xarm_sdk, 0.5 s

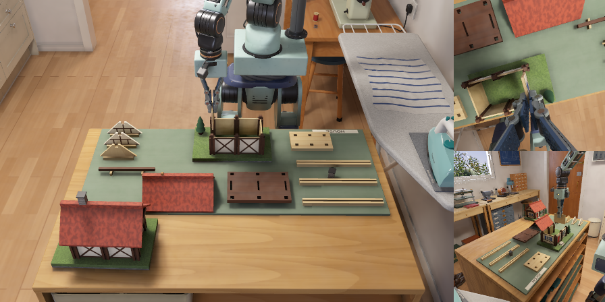R 408 -169 185, 2 1 -100, 1 -100 -1, 3. Base. Camera 1638 -92 1069, -75 -2 -66, -2 100 0
arm.set_servo_cartesian([407.7, -169.3, 184.8, -179.7, -1.0, 0.7])
arm.set_gripper_position(19)
base.move(0.0, 0.0, 0.0)

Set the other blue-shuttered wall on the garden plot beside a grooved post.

arm.set_servo_cartesian([406.8, -172.1, 179.2, -180.1, -0.9, 1.0])
arm.set_gripper_position(0)
base.move(0.1, -0.2, 0.0)
